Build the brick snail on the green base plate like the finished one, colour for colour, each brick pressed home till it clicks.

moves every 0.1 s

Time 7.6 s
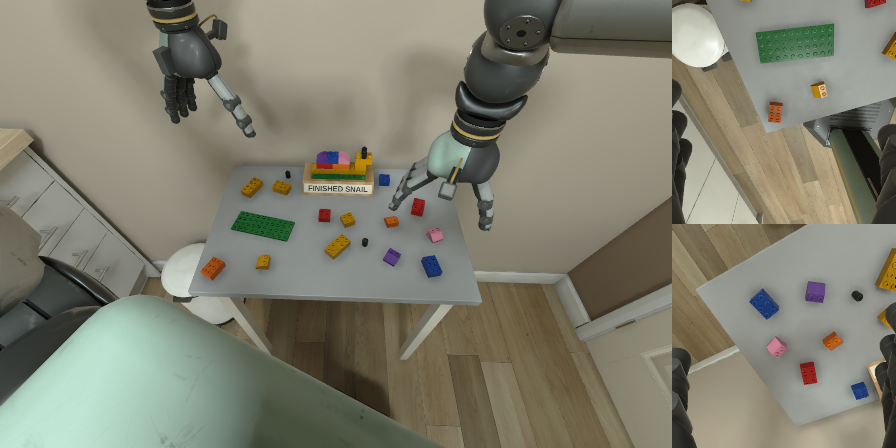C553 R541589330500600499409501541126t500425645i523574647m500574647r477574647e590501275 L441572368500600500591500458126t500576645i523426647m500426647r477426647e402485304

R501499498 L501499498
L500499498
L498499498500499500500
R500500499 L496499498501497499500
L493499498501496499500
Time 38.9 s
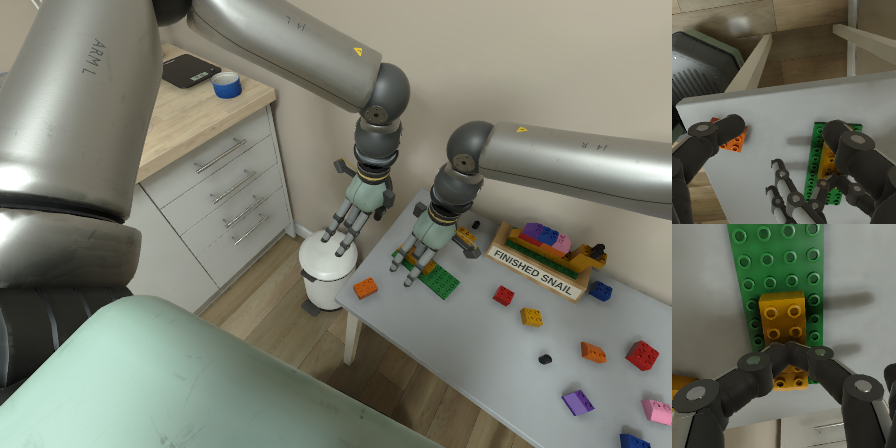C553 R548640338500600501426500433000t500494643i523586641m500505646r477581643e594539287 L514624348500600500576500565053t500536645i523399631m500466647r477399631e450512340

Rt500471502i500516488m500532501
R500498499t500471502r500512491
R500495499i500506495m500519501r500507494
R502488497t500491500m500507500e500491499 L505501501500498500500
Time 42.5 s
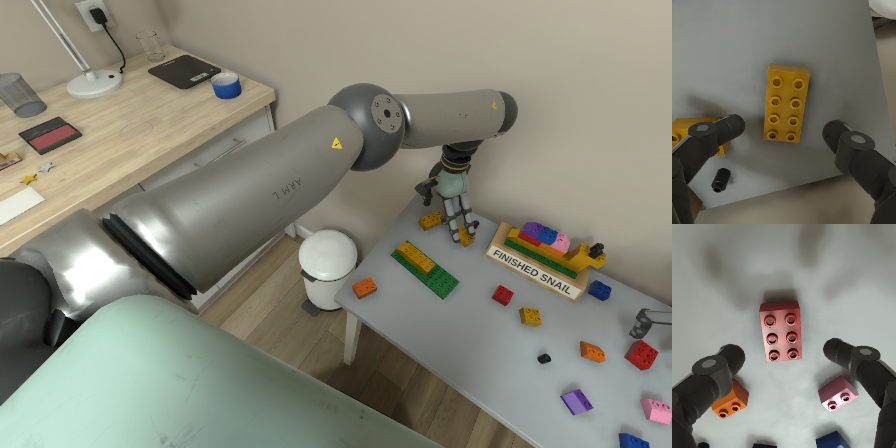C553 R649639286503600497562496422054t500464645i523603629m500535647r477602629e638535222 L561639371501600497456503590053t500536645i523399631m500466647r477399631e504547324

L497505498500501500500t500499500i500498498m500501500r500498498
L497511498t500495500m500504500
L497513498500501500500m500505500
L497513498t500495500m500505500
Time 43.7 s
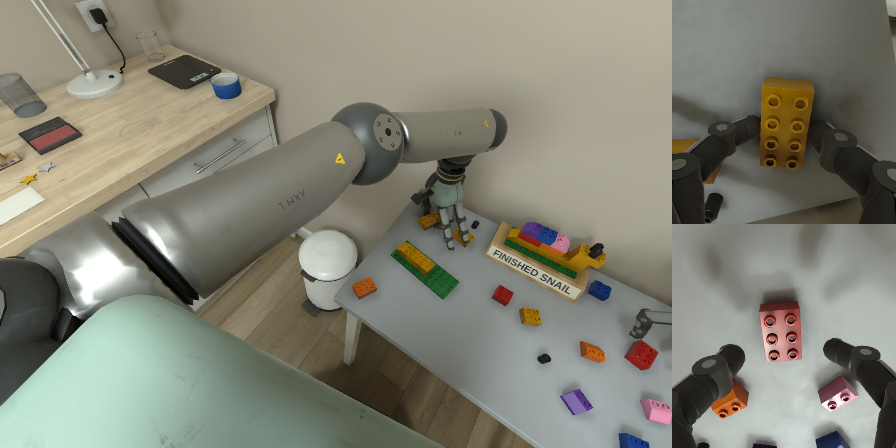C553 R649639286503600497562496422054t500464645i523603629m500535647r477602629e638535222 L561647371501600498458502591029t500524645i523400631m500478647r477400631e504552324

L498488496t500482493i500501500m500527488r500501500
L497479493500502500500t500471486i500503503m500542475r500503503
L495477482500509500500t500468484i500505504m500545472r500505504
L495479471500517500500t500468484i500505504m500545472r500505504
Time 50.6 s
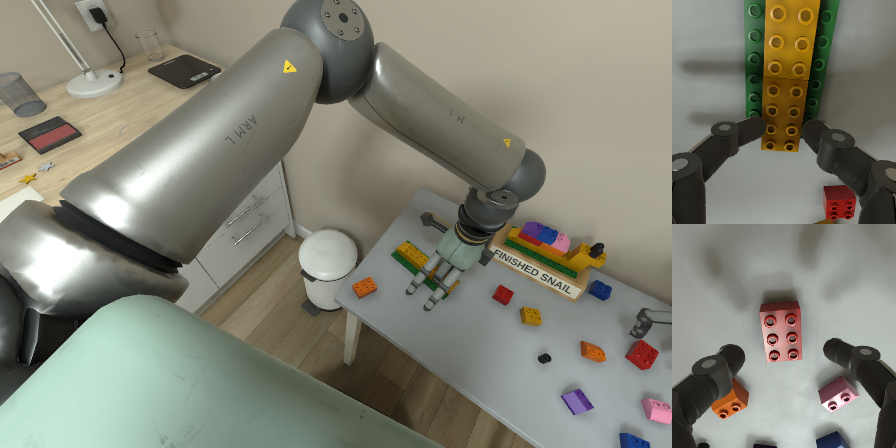C553 R649639286503600497562496422054t500464645i523603629m500535647r477602629e638535222 L558640327500600501574499567023t500521645i523398629m500481646r477397629e494527330

Lt500496500m500504500
Lt500496500m500504500
Lt500496500m500504500
Lt500496500m500504500
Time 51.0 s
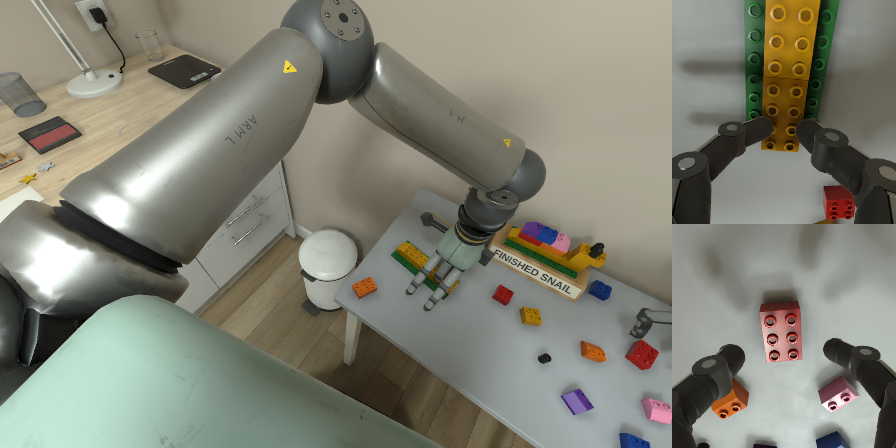C553 R649639286503600497562496422054t500464645i523603629m500535647r477602629e638535222 L558640327500600501574499567014t500517645i523398629m500485646r477397629e494527330

Lt500496500m500504500
Lt500496500m500504500
Lt500496500m500504500
Lt500496500m500504500
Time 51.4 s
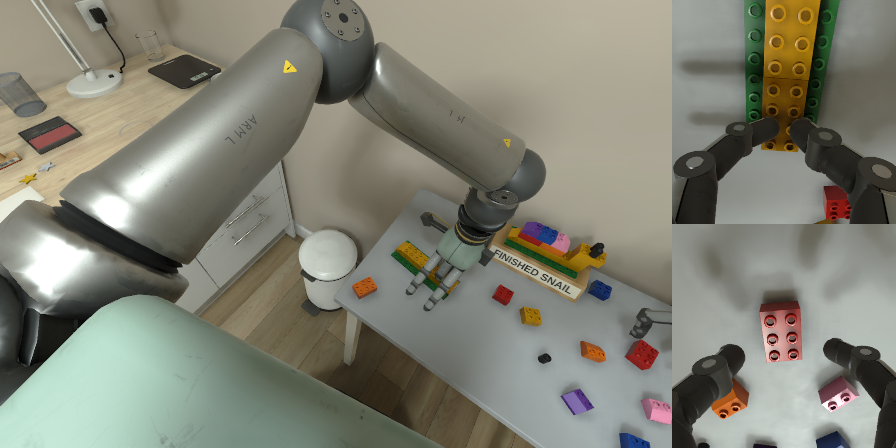C553 R649639286503600497562496422054t500464645i523603629m500535647r477602629e638535222 L558640327500600501574499567005t500513645i523398629m500490646r477397629e494527330

Lt500496500m500504500
Lt500496500m500504500
Lt500496500m500504500
Lt500496500
L499501499t500493497i500502501m500511495r500502502
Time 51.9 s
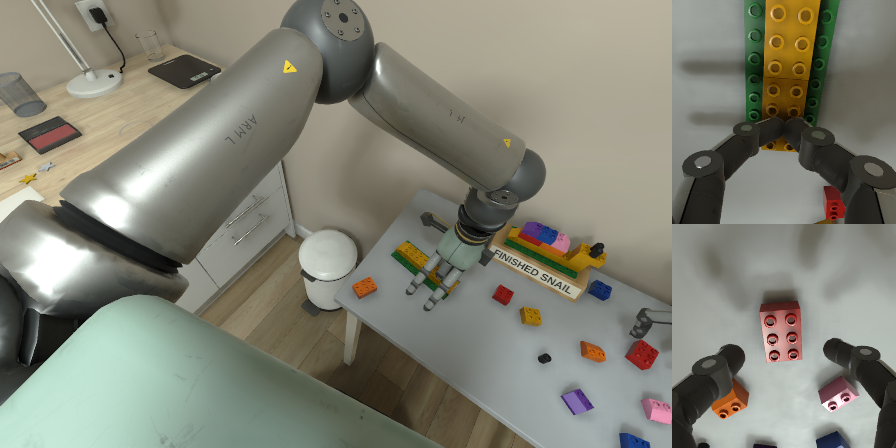C553 R649639286503600497562496422054t500464645i523603629m500535647r477602629e638535222 L558640327500600501574499567000t500509645i523398629m500493647r477397629e494527330

L500504498t500483491i500506505m500527484r500506505
L500507499t500487494i500506505m500521489r500506505
L499510499t500495498i500506505m500510496r500506505
L498514499500500501500t500500499i500506505m500504499r500506505
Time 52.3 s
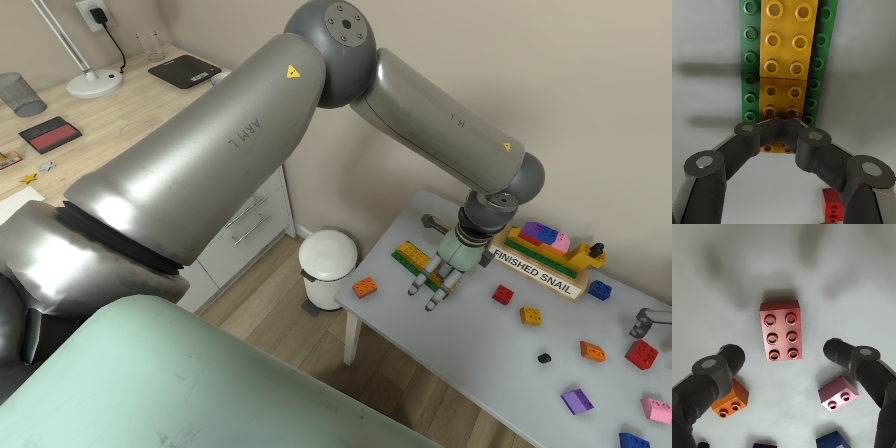C553 R649639286503600497562496422054t500464645i523603629m500535647r477602629e638535222 L559642327501600501574499567000t500506643i523404634m500494647r477403634e495529330

L497518498t500501500i500507505m500504498r500506505
L497518498t500491496i500506504m500521489r500503502
L497516498t500480489m500535475r500501500
L496508498t500475485i500505503m500543466r500501500
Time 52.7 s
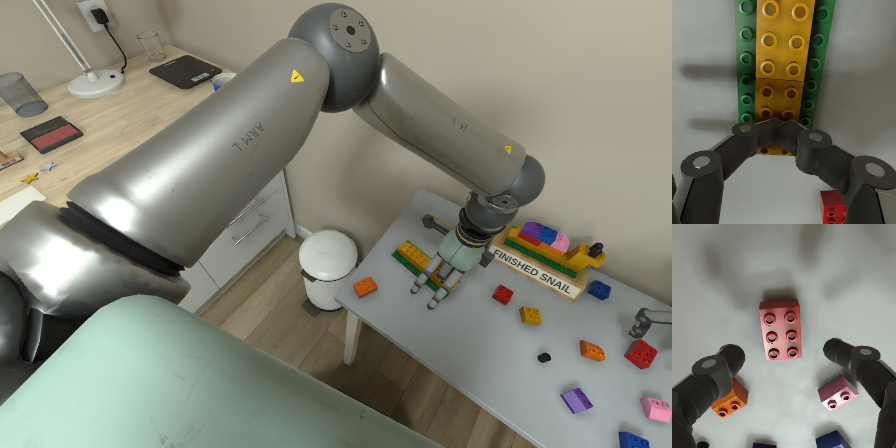C552 R650639287503600497562496422054t500464645i523603629m500535647r477602629e638535223 L560642328501600502574498567000t500504640i523410639m500494645r477410639e496530330

L495500497i500507504
L495496497t500508504i500486489m500499501r500486489
L496494497t500504504i500484488m500502501
L498495498t500502503
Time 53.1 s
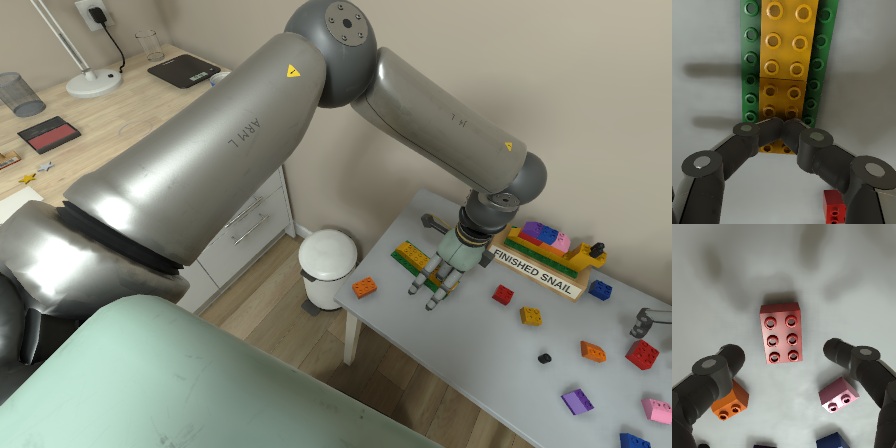C553 R649639286503600497562496422054t500464645i523603629m500535647r477602629e638535222 L558641327500600501574500567000t500507643i523407637m500494646r477407637e494528330

Lm500503500
Lt500497499i500498499m500509496
R499501500t500502500m500497500 Lt500494497i500500501m500514493r500499499
R498505499t500505500m500495500 Lt500505499i500501501m500501497r500499499
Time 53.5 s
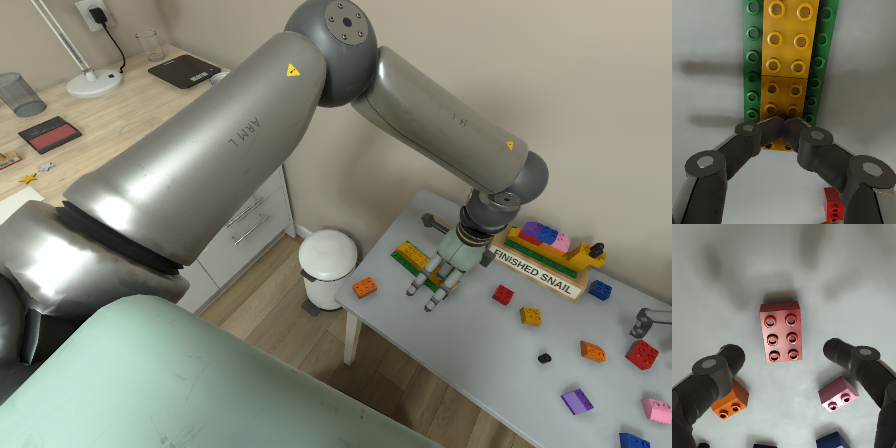C553 R649639286503600497562496422053t500464645i523603629m500534647r477602629e638535222 L558641327499600501574500567000t500508644i523397629m500494647r477399631e494528330

R497510498m500495500 L498498499t500520501i500501500m500481500
R497513498t500505500m500495500e501511502 Lt500525501i500499499m500470500r500497498
R498512499t500505500m500495500e501512502 L499498500t500524501
R499510499t500505500m500495500e500508504 L499496500r500498498
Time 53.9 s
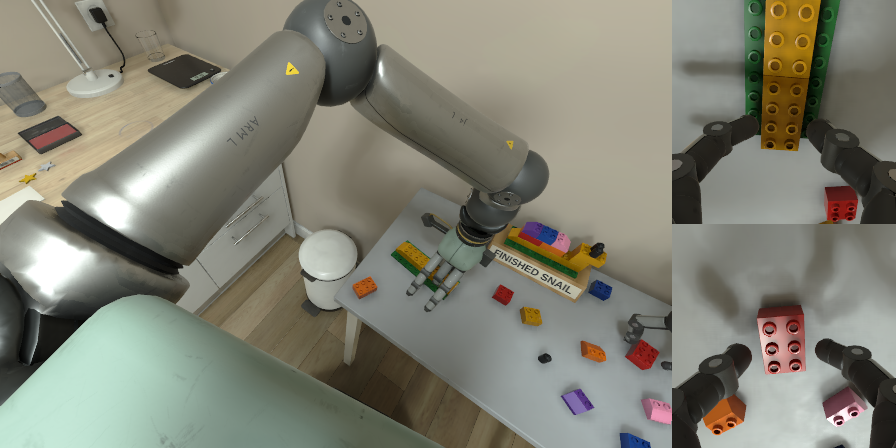C553 R649644286503600497562496422042t500469645i523603629m500528647r477602629e638539222 L558640327499600501574500567040t500528645i523397629m500471647r477398630e494528330

R499506500t500505500m500495500e500505504 L499491499m500494500r500499499
Rt500505500m500495500 L496484499
Rt500505500m500495500 L491478497500499500500
Rt500505500m500495500 L479474493500495500500
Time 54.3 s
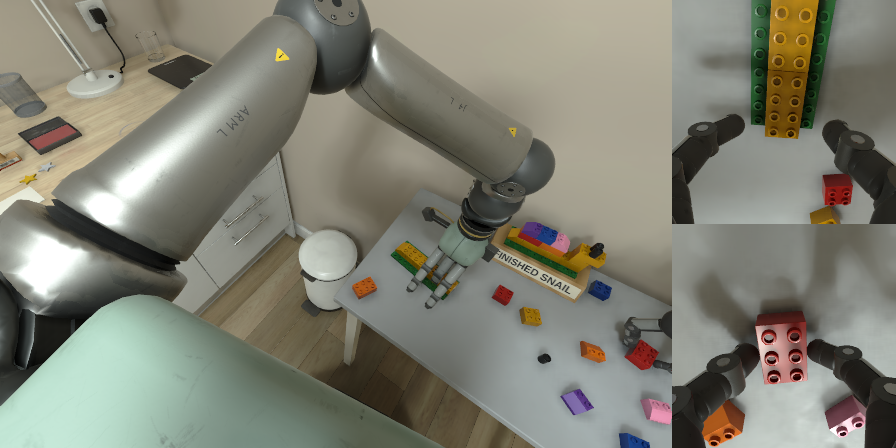C553 R649646286502600497562496422031t500474645i523603629m500523647r477602629e638540223 L557634326499600501574500568053t500536645i523397629m500465647r477397629e492524330

Rt500505500m500495500 L468471491500489500500
Rt500508498i500498502m500487496r500499501 L458472488500484500500
R498496500t500520492i500495505m500469485r500495504 L453476486500481500500
R497486501t500530485i500494505m500455472r500494505 L451477485499479500500
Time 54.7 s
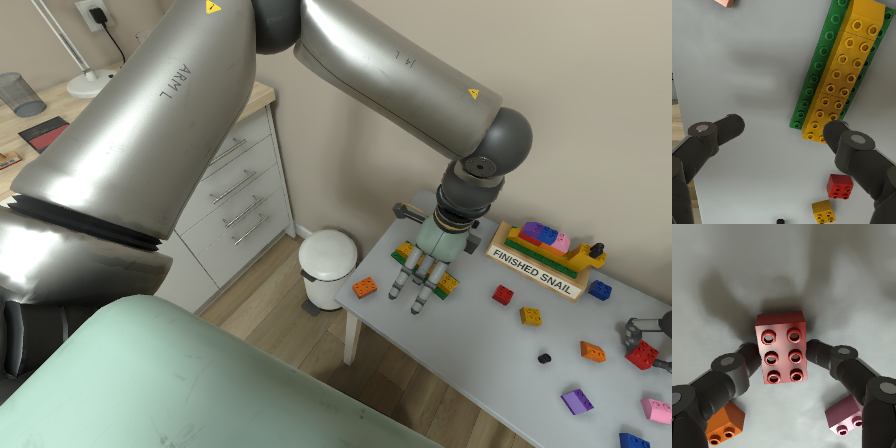C553 R649646286503600497562496422026t500477645i523601630m500520647r477601631e638540223 L540622321500600501557499582054t500537645i523397629m500465647r477397629e475516336

R491477504500501499500t500531484i500494505m500455471r500494505 L451478485499479500500e458486508
R475474512500504499500t500532484i500494505m500454471r500494505 L452478485500480500500
R460478520500509500500i500494505r500493505e495487521 L453479486500481501500
R452487526500516500500t500531485i500493505r500493505e493490530 L456482487499484501500
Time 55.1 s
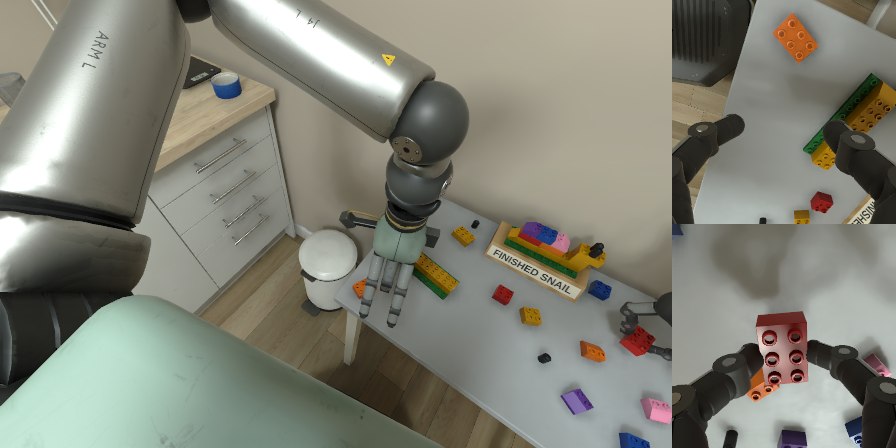C553 R641637290503600497558496419025t500478644i523595636m500520646r477594636e637535226 L522614316500600501532499595054t500537645i523397629m500465647r477397629e456510339

R448494528500521500500r500493504e492496534 L463487489499488500500
R445498529500524501500r500493504e490501538 L474495492500493500500
R446498528500526501500i500497502r500493504e487501540 L484501495
R446498528500527500500i500497502r500493504e484497541 L493502497
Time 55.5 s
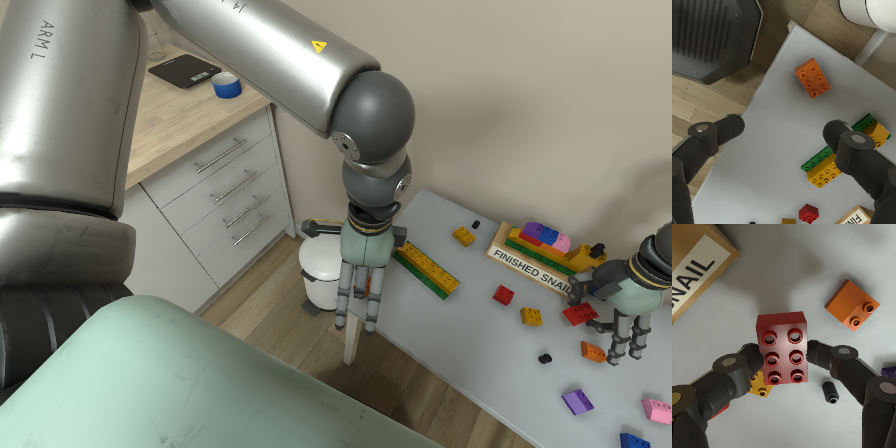C553 R616635304502600496524496403025t500478644i523589640m500520646r477585642e633534241 L508610311501600501517499598054t500537645i523397629m500465647r477397629e446508339

R447497528500526500500e481496541
R445496529500526500500e476492543
R446497529500526500500e474496542
R446497529501526500500e473503540
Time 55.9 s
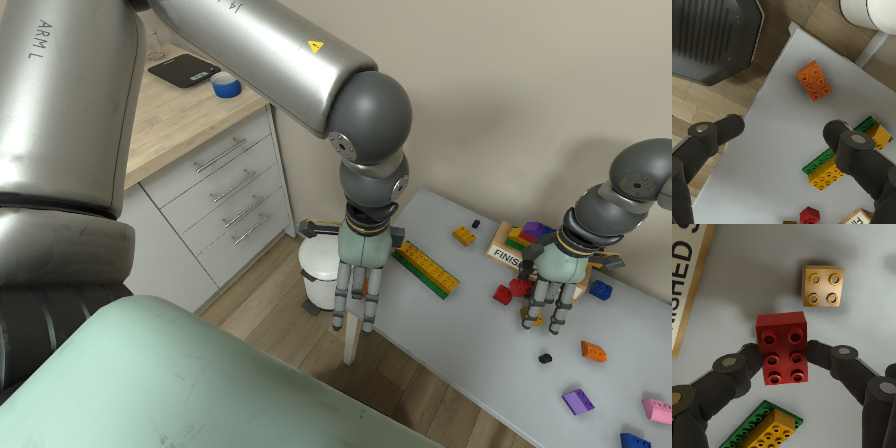C553 R592633316500600495485495401025t500478644i523586642m500520646r477580645e623532260 L508610311500600501517499598054t500537645i523397629m500465647r477397629e446508338

R447498527500526501500e470500538
R447497528500526501500e466496537
R447496528501526500500e463502536
R446497528501525500500e463507533
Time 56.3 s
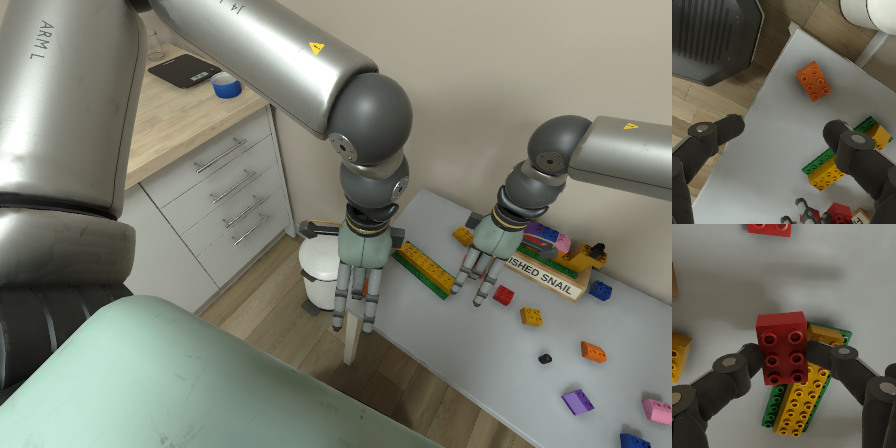C553 R569633329498600496448496415025t500478644i523586642m500520646r477580645e609532276 L508610311500600500517500598054t500537645i523397629m500465647r477397629e446508338

R447498527500523500500e459501531 L499499499
R451499526500518500500e456501529
R458502522501512500500e461505523
R471507514
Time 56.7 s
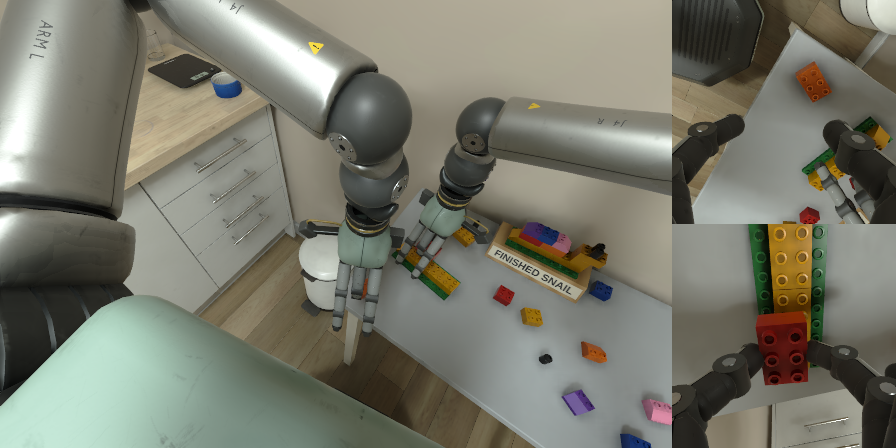C553 R548633340498600496427496432025t500478644i523586642m500520646r477580645e591533288 L508610311500600500517500598054t500537645i523397629m500465647r477397629e446508338

R485510507
R496509502
R500505499500500500500
R501502498
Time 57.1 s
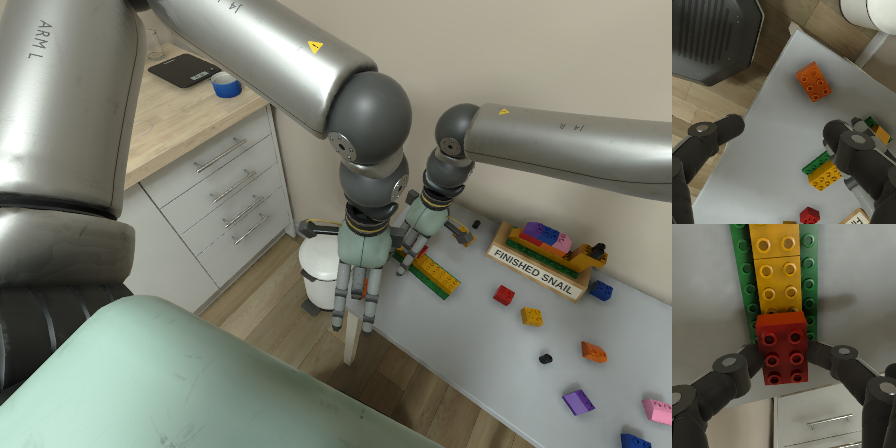C553 R543637342498600496426496433025t500478644i523586642m500520646r477580645e587536290 L508610311500600500518500598054t500537645i523397629m500465647r477397629e446508338

hold
hold
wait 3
R502499498 L501500498
hold
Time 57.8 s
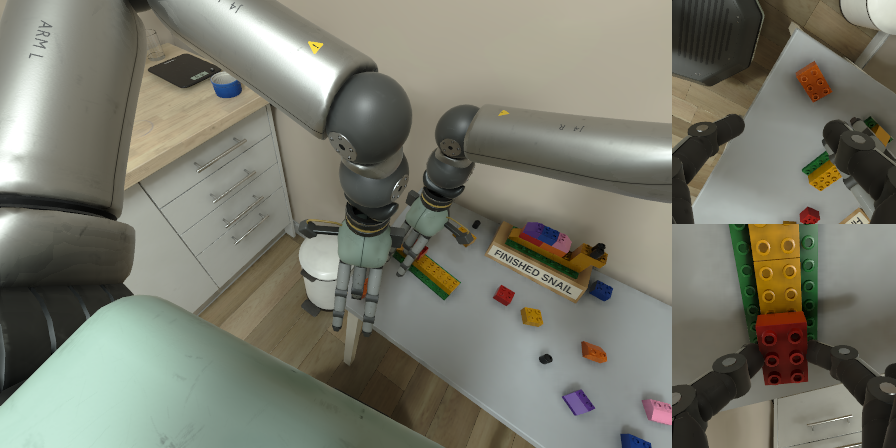C553 R544637342498600496426496433025t500478644i523586642m500520646r477580645e587536290 L508610311500600500517500598054t500537645i523397629m500465647r477397629e446508338

hold
hold
R499502499500501501500
R499504498
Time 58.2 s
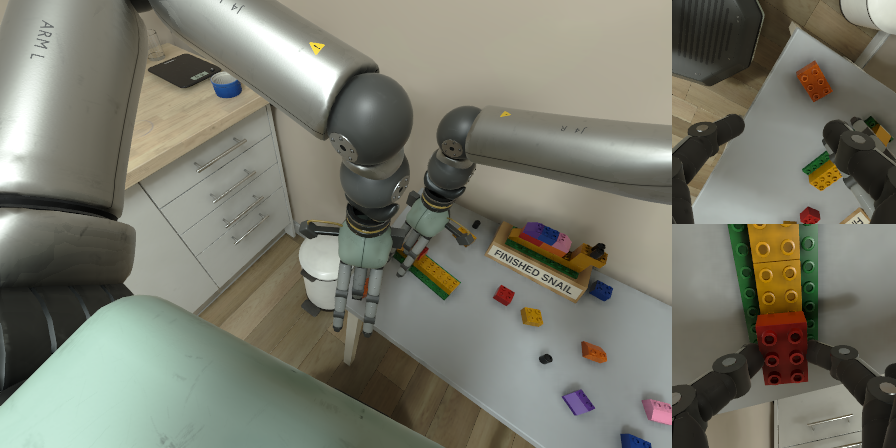C553 R544638342497600496426495433025t500478644i523586642m500520646r477580645e588536290 L508610311500600500518500598054t500537645i523397629m500465647r477397629e447508338

R500503498501500501500
R500502499
R500502499
hold
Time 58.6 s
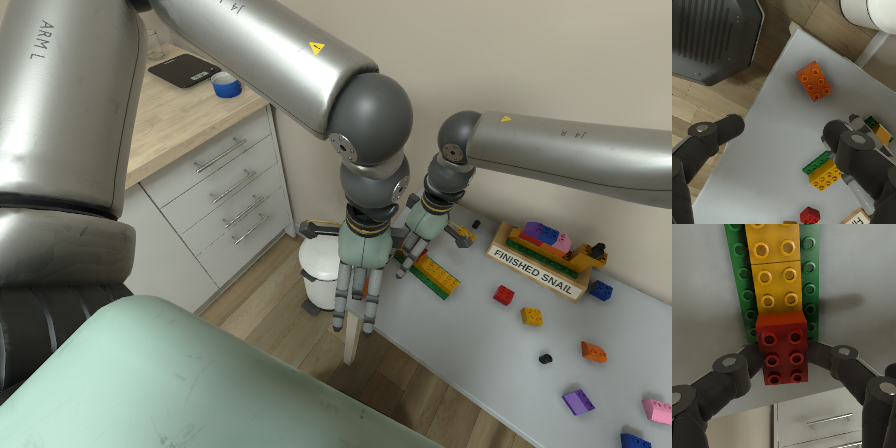C553 R544639342496600497426495433025t500478644i523586642m500520646r477580645e588537290 L508610311500600500517500598054t500537645i523397629m500465647r477397629e446508338

R500501499
R500501499
R500504498
R500508498
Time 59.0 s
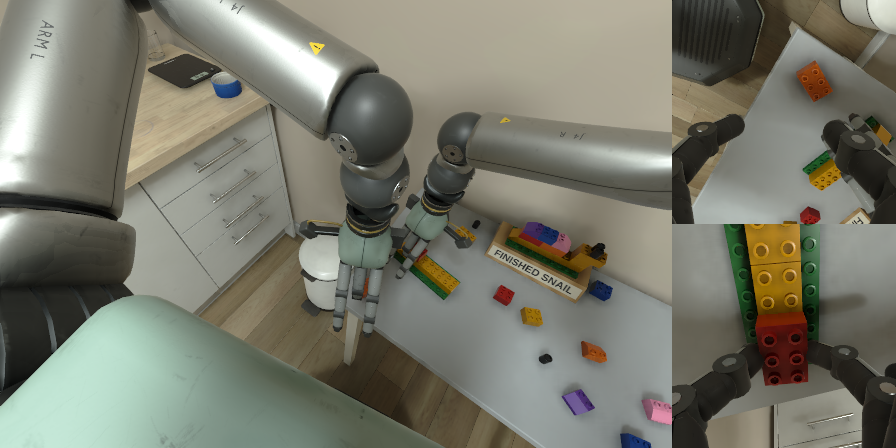C553 R544640342496600497426495433025t500478644i523586642m500520646r477580645e588538290 L508610311500600501518499598054t500537645i523397629m500465647r477397629e447509339

R500510498
R500512498
R500510498
R500509498
R500504498
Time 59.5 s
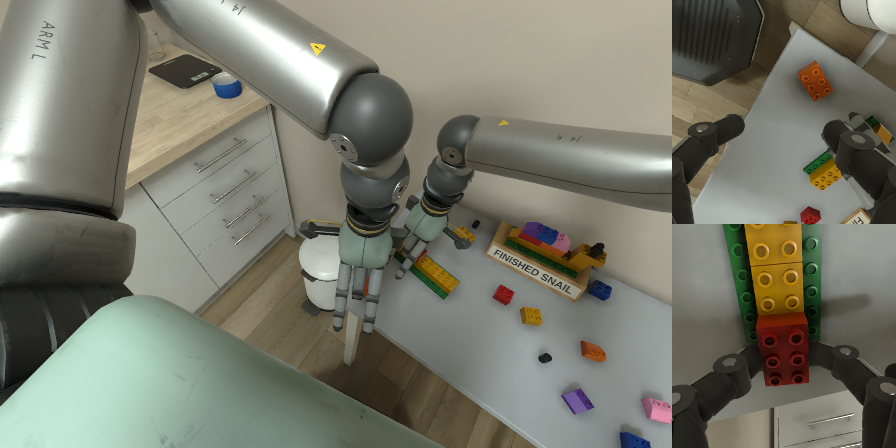C552 R544641343496600498426496433024t500479644i523586642m500520646r477580645e588539291 L508610311500600501518499598054t500537645i523397629m500465647r477397629e447509339

R500499498
R500498498
hold
L500498498500500500500
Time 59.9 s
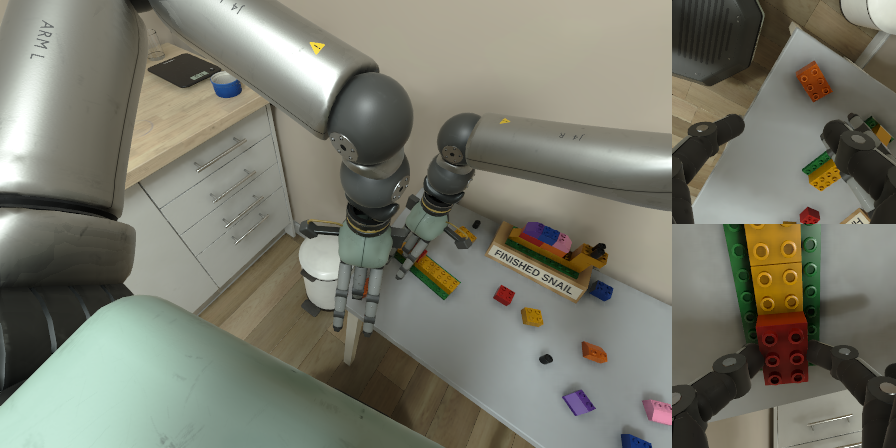C553 R544640342496600497426495433025t500478644i523586642m500520646r477580645e588538289 L508610311500600500517500598054t500537645i523397629m500465647r477397629e446508338

hold
hold
Rt500524490m500463481
R500498499t500508498m500486496
R500498499t500499500m500500501
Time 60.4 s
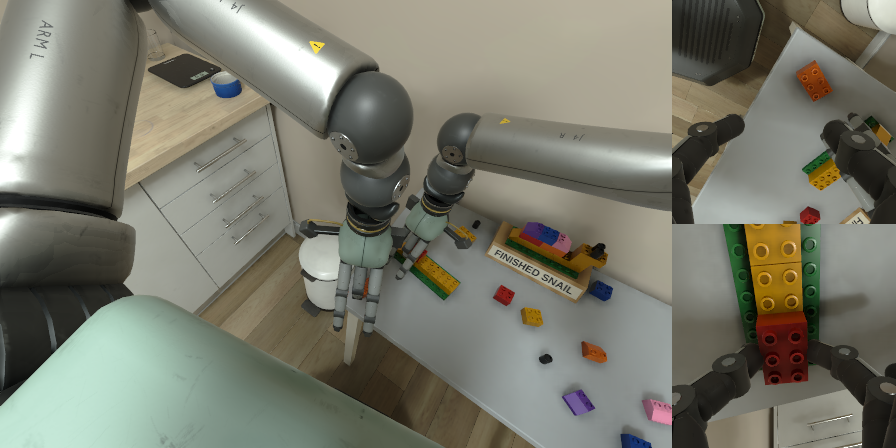C553 R544640342496600497426495433026t500477644i523586642m500521647r477580645e588538290 L508610311500600500517500598054t500537645i523397629m500465647r477397629e446508338

R500498499m500500499
R500496499t500500499m500500499
R501492499t500500499m500500499 L500501499500499500500
R504485497t500498500m500502500 L502508502500496500500
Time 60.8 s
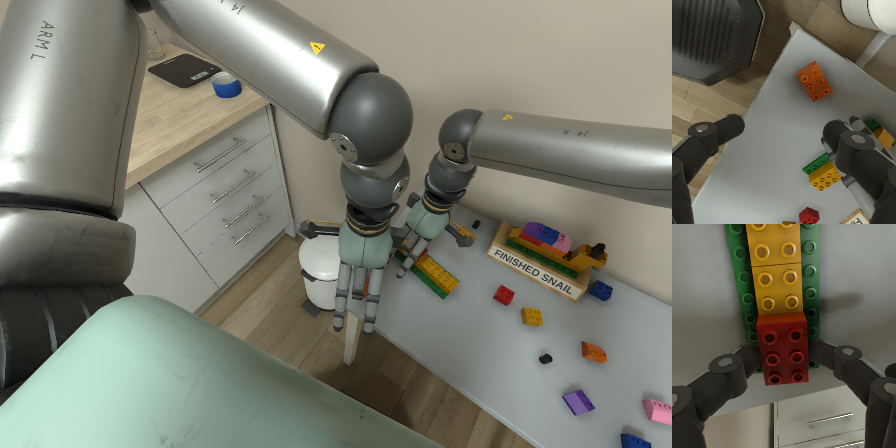C553 R544638342496600497426495433030t500476644i523586642m500523647r477580645e589537289 L508610311500600500516500599054t500537645i523397629m500465647r477397629e446509338

R509480493500501500500t500493500i500505496m500507500r500507496 L504516505499492500500
R523483483500507500500t500488501i500509494m500511500r500513492 L506523509499485500500
R539490473500515500500t500489501i500510493m500510500r500514492 L507528511499478500500
R548496468500522500500i500510492r500513491e546498469 L508530511498475500500
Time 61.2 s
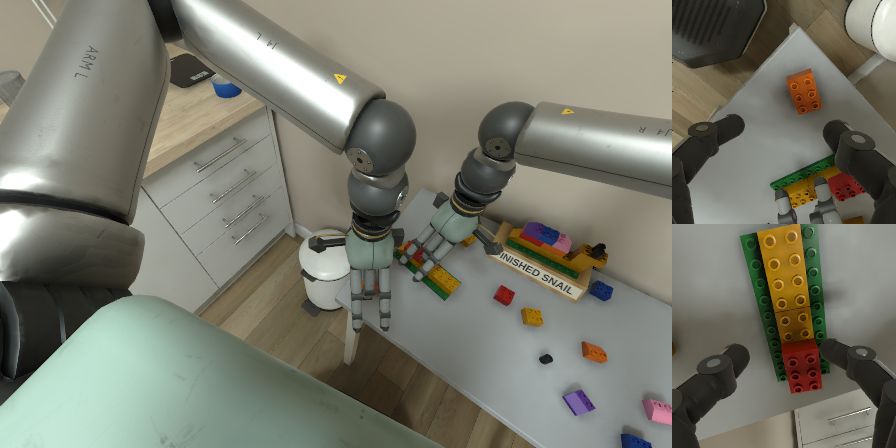C553 R557632334496600498416496445050t500466645i523595635m500533647r477593637e600534282 L511622315500600498490502599054t500537645i523397629m500465647r477397629e449517342

R550502466499525500500r500511492e545501465 L508530511498474500500
R551504465499527500500i500507494e544506461 L507531512499475499500
R551505464499528500500i500508493r500505496e541508458 L505530510499477499500
R550504465500528500500e535507457 L503524507499486499500
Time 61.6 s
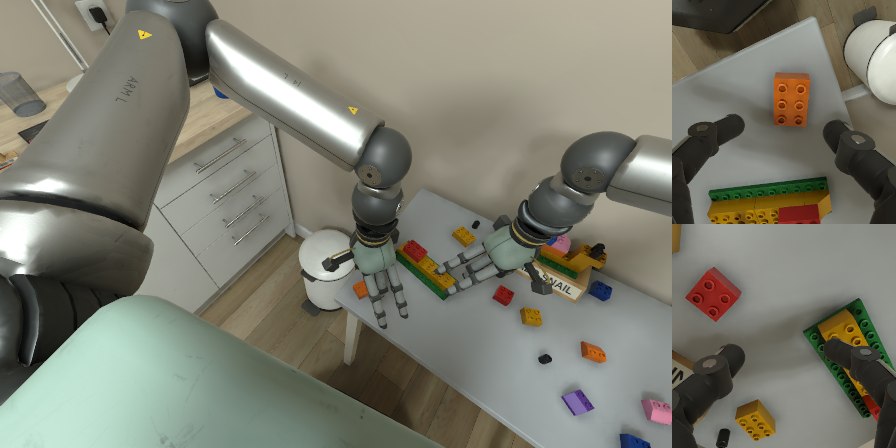C553 R576633321495600499402495479054t500463645i523600632m500535647r477601630e620535265 L513634320501600496458504591054t500537645i523397629m500465647r477397629e451528345

R550504466500527499500i500503497e531507456 L502518504500494499500
R546504469500523499500e524507460 L501509501
R541505472499519500500i500502498e519506464 L499502499500499500500
R529508479499511500500e512505475
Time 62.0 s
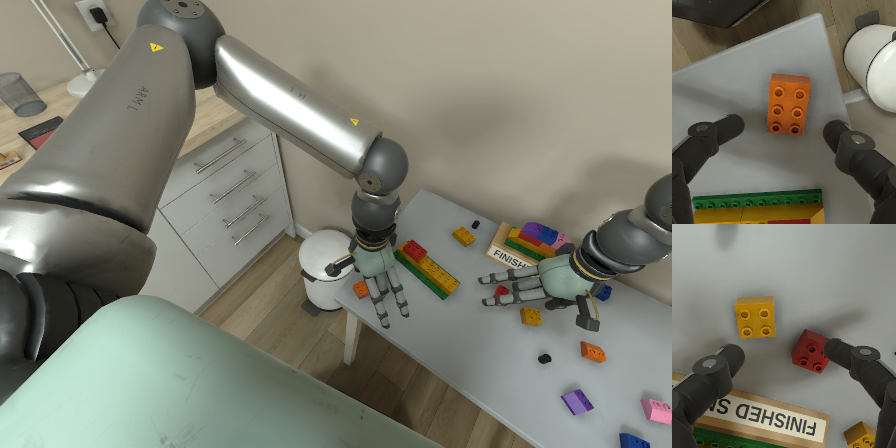C553 R598636306495600501402495517054t500463645i523600631m500535647r477602629e632538246 L514639321502600496453505588054t500537645i523397629m500465647r477397629e451532346

R516510488500504500500
R506506495
hold
hold
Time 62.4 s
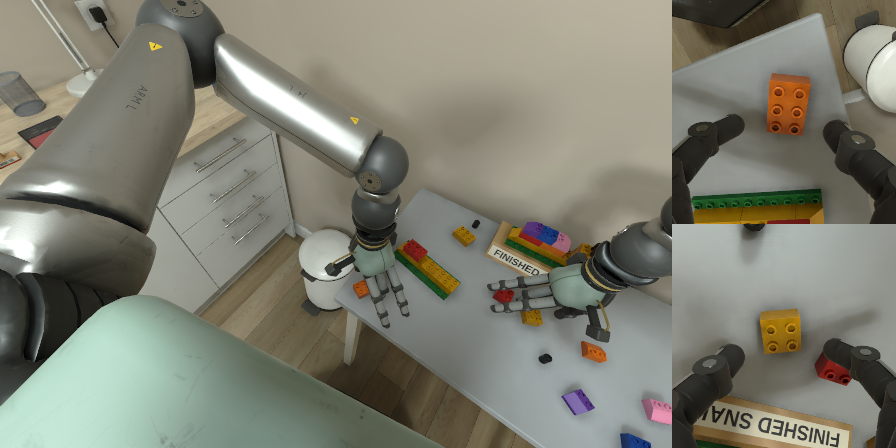C553 R601638304495600501402495519054t500463645i523601631m500535647r477602629e634539241 L514639321502600496453505588054t500537645i523397629m500465647r477397629e451531346

hold
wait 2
R499499500
R498499501 L499500500
hold
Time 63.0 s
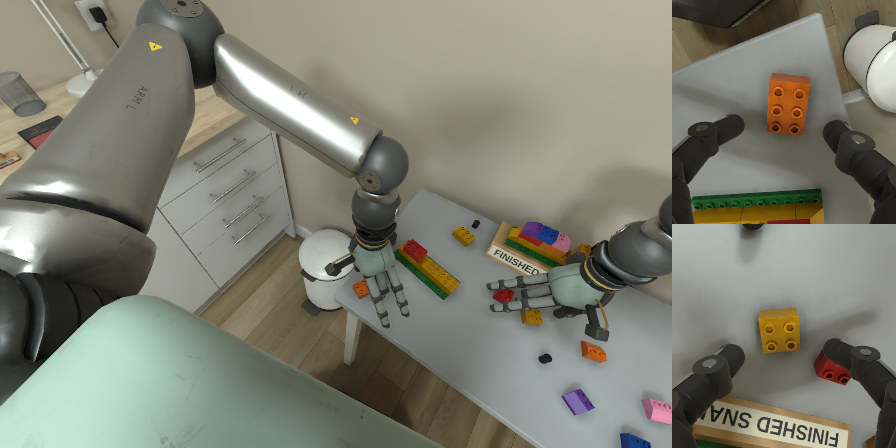C553 R601638305495600501402495518054t500463645i523601631m500535647r477602629e633539242 L514639321502600496453505588054t500537645i523397629m500465647r477397629e451531346

hold
hold
L498505500501501500500t500496500m500504500
L498511500t500495500m500505500
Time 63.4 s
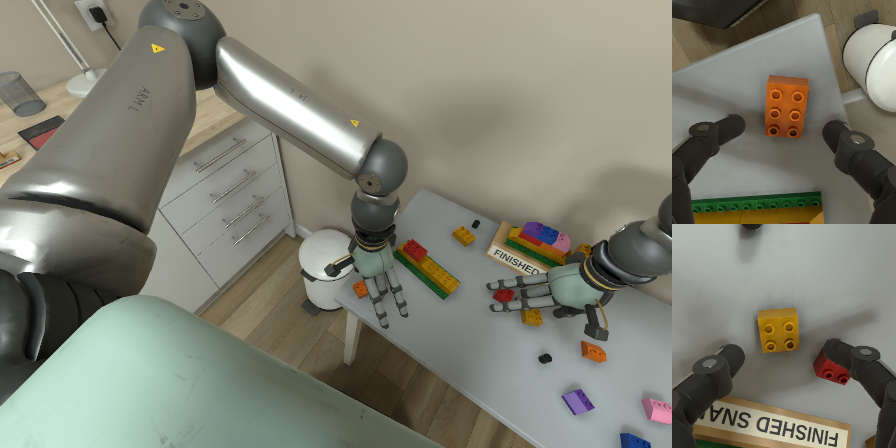C553 R601638305495600501402495518054t500463645i523601631m500535647r477602629e633539242 L513641321502600496454504588051t500535645i523397629m500467647r477397629e451532346

L499513500t500494500m500505500
L499513500t500494500m500506500
L499511500501500499500t500494500m500506500
L499507499t500494500m500506500e503503500
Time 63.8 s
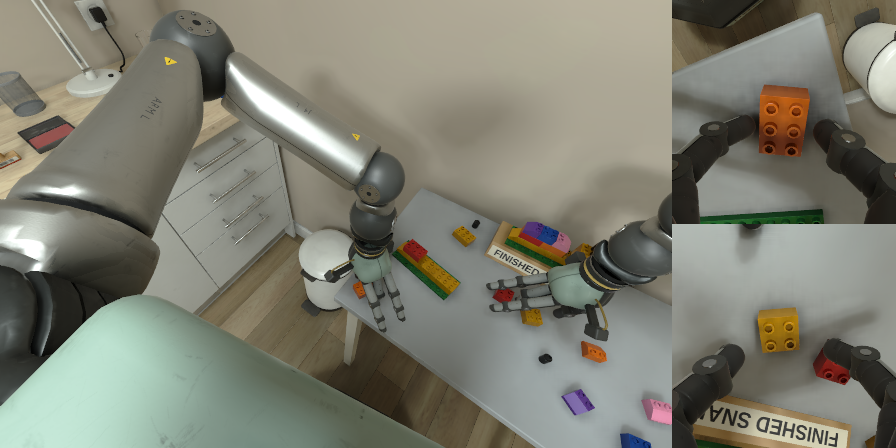C553 R601639305495600501402495518054t500463645i523601631m500535647r477602629e633539242 L513646322502600497454504589038t500529645i523397629m500473647r477397629e452536346

L499503499t500494500m500506500
Lt500494500m500506500
Lt500494500m500506500
Lt500498499m500502499
Lt500487495i500503503m500520492r500503503
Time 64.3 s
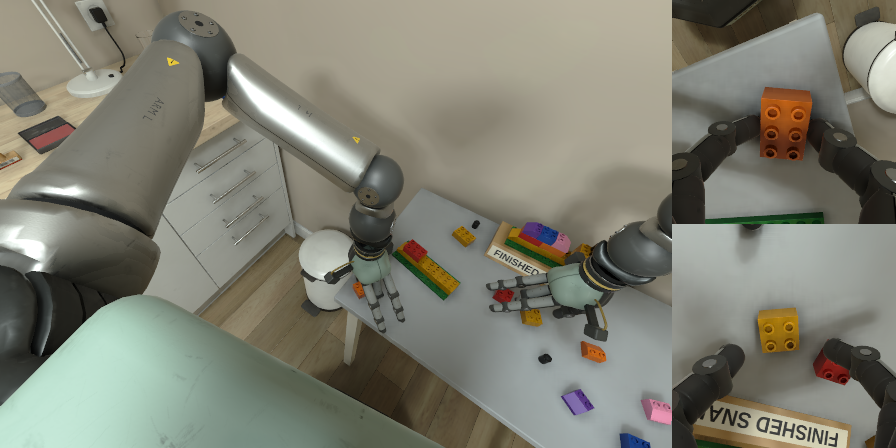C553 R601639305495600501402495518054t500463645i523601631m500535647r477602629e633539242 L513647322502600497454504589028t500524645i523397629m500478647r477397629e453536346

L500498499t500475489i500506505m500537481r500506505
L501488500t500467483i500506505m500546471r500506505
L504478501500502500500t500468484i500506505r500506505
L513475503500510500500i500506505r500506505
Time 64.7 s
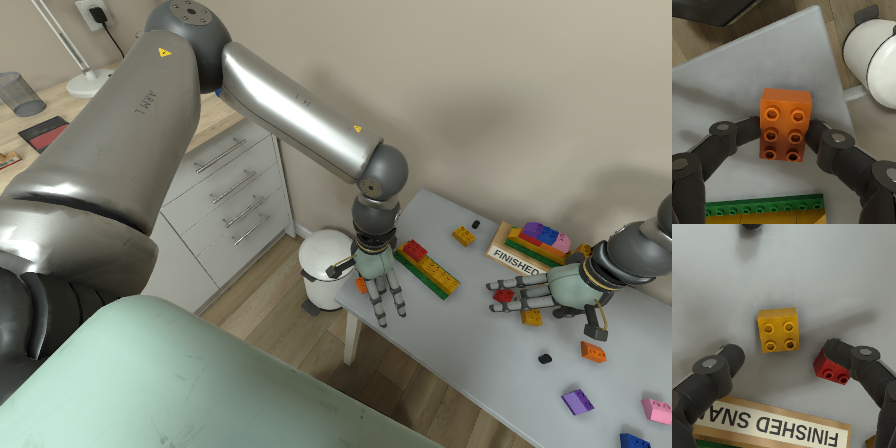C553 R601639305495600501402495518054t500463645i523601631m500535647r477602629e633539242 L514642322502600497455504589024t500522644i523403634m500480646r477403634e452533346

L522477505500519500500i500506505r500506505
R500499499 L526485506500525500500i500507505r500507505
L526491507500528500500e526489493
L525495507500529500500e528490492
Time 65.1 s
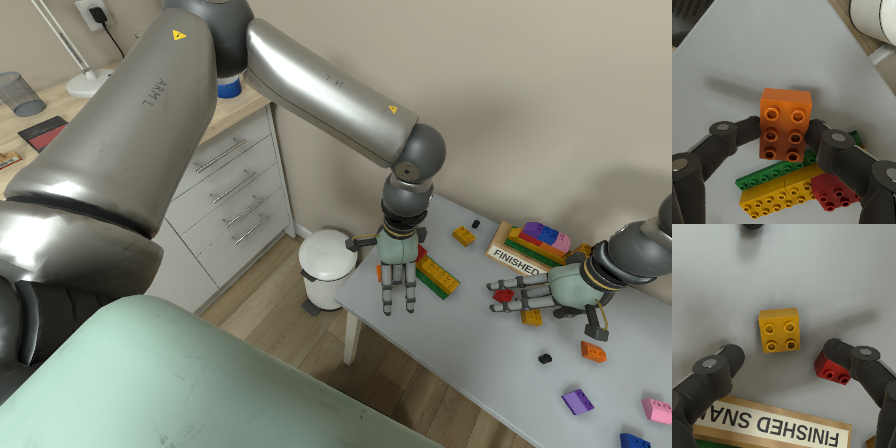C553 R601639305495600501402495518054t500463645i523601631m500535647r477602629e633539242 L526635325501600496494504600024t500522644i523411640m500480646r477411640e461527344

L525496506500530500500
L525496506500530500500i500502501m500546471r500502501
L525497506500530499500
L525497506501530499500
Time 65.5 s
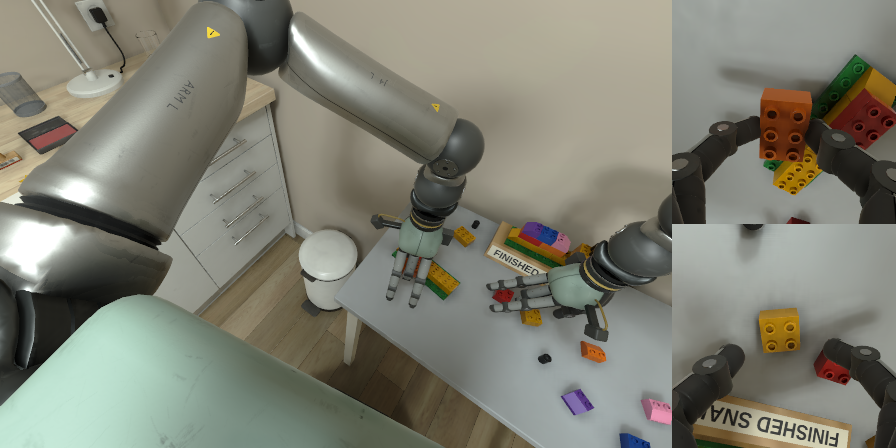C553 R601639305495600501402495518054t500463645i523601631m500535647r477602629e633539242 L538634328499600496539504592024t500522644i523413641m500480646r477413641e473524340

L526497507501530499500i500503502r500503501
L527498507500529500500
L526500507500527500500r500504502e530497484
L521505506501518499500i500501500r500505502
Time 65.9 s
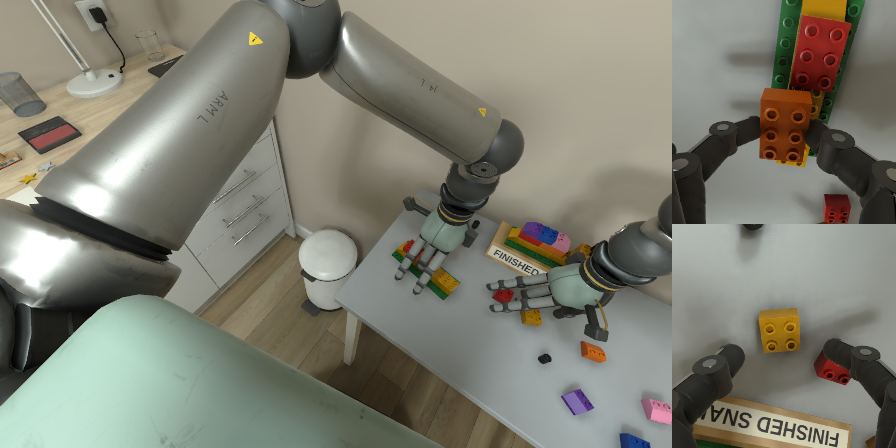C553 R601639305495600501402495518054t500463645i523601631m500535647r477602629e633539242 L550634332497600497573504568024t500522644i523415643m500480646r477417643e485522334

L514509504501508499500
L506509501r500504502
L500506500i500502501r500503501
Li500504502
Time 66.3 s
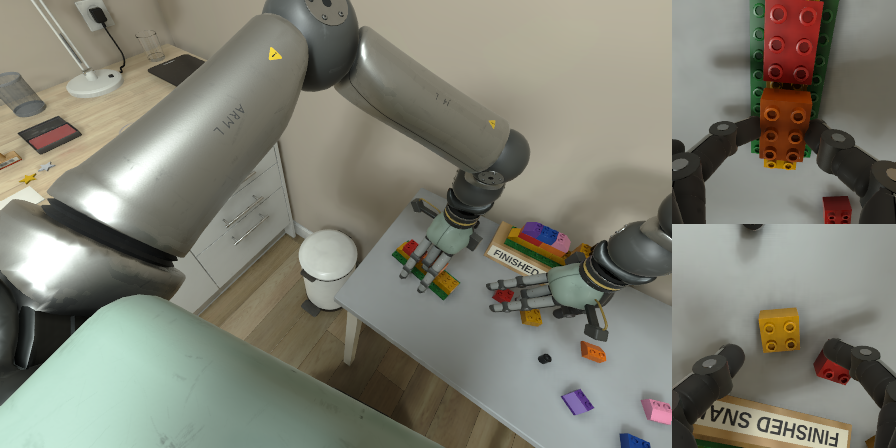C553 R601639305495600501402495518054t500463645i523601631m500535647r477602629e633539242 L553637333498600497576504565024t500522644i523416643m500480646r477421645e490525332

hold
L499499499500500500500
hold
L498500500i500502501
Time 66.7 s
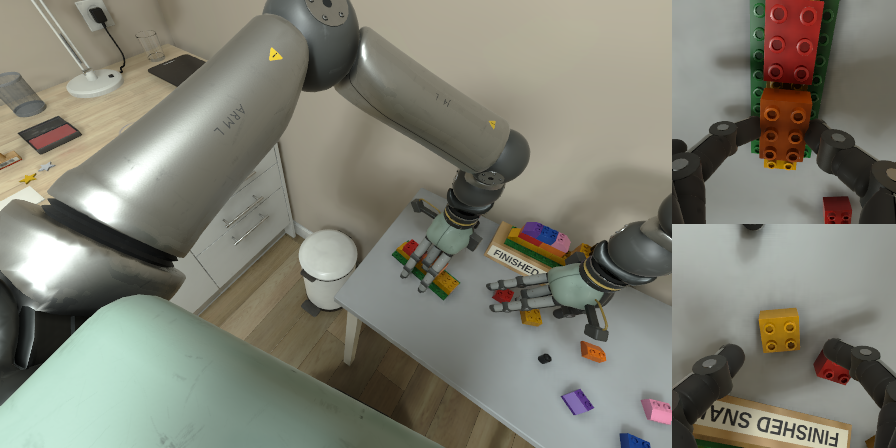C553 R601639305495600501402495518054t500463645i523601631m500535647r477602629e633539242 L553637333498600497576504565024t500522644i523420644m500480646r477423645e490525332

L497502502499500500500
L496504503
L496504502499500500500
L497503501
